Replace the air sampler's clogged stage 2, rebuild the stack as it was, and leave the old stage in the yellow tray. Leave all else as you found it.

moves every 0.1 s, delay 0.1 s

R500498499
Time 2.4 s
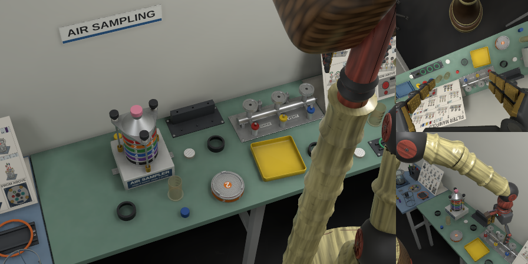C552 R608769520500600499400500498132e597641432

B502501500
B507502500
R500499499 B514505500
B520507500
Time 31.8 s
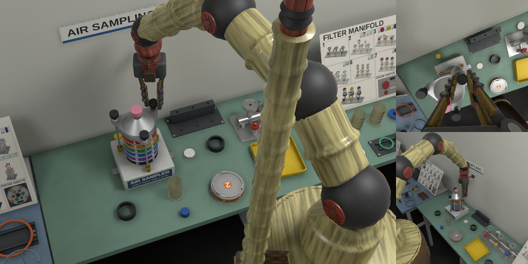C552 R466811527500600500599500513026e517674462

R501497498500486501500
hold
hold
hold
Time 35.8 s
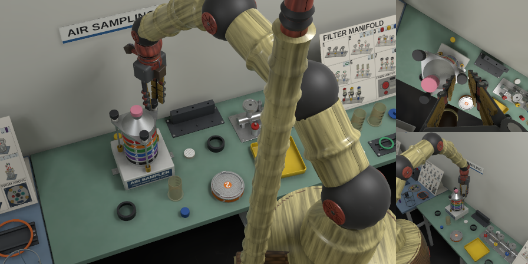C552 R466811527500600500563500578034e518674461

R501498498500500500484
R501498498
hold
Re496501506
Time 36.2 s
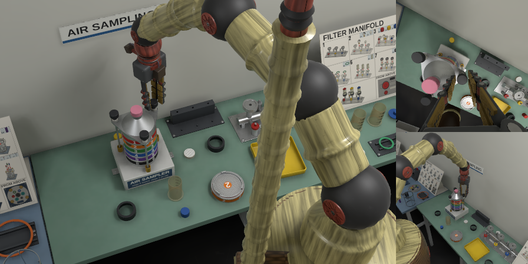C552 R466811527500600500564500577032e517674461

hold
hold
hold
hold
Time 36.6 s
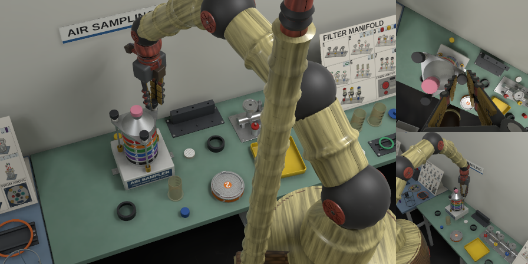C552 R466811527500600500564500577026e517673462

R501498499500496500500
R501498499500477500500
R502498499501456500500
R502498499501445500500
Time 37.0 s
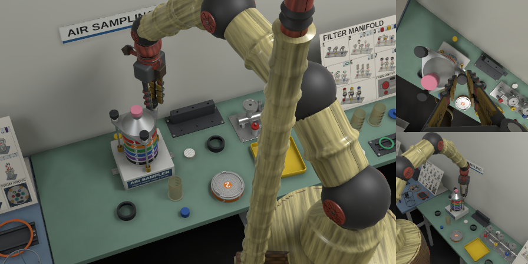C552 R466811527500600500536500593026e517673462

R501498499500443500500
R501498499500442500500
R501498499501442500500
R501497499501442500500
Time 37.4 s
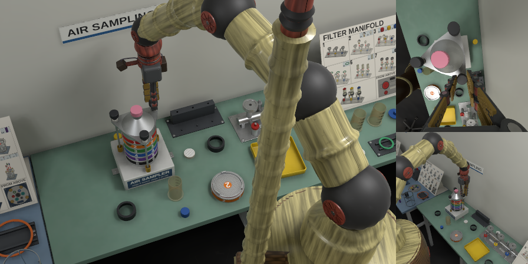C552 R466811526500600500466500594026e517673462

R501497499501442500500
R501497500501442500500
R501497500501442500500
R501497500501442500500
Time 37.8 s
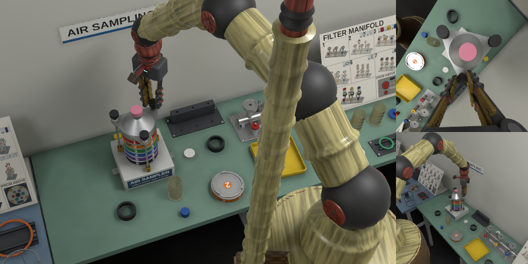C552 R466811526500600500407500538026e517673462

R501497500501442500500
R501497500501442500500
R500497500501442500500
R500497499501442500500
